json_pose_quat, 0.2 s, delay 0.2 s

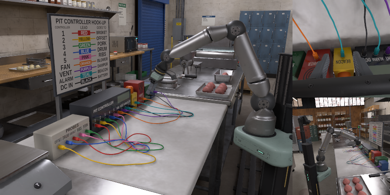R 486 -394 125, 30 -32 -90, 72 69 0, 50. Camera 1083 930 478, -38 -89 -26, -92 39 1
{"arm": {"position": [0.486, -0.394, 0.125], "rotation": [0.206, 0.382, 0.896, -0.090], "gripper": 0.050}}

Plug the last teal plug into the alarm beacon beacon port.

{"arm": {"position": [0.430, -0.335, 0.168], "rotation": [0.203, 0.383, 0.897, -0.088], "gripper": 0.110}}
